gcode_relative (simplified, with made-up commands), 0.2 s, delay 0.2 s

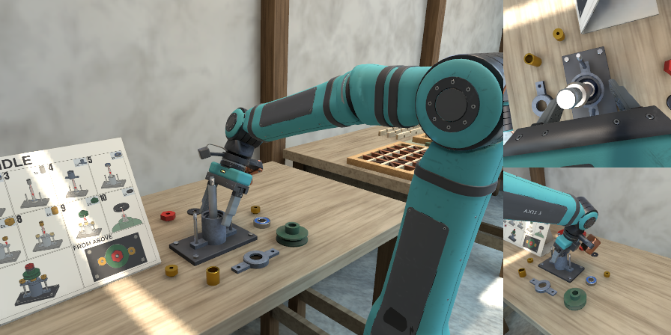R 482 115 76, -7 45 -89, 99 15 0, 78. Base. Camera -325 541 489, 80 -52 -31, -55 -84 0

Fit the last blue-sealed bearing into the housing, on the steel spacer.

G91 G1 X5.1 Y-33.1 Z7.6 A0.0 B0.0 C0.0 S65.8
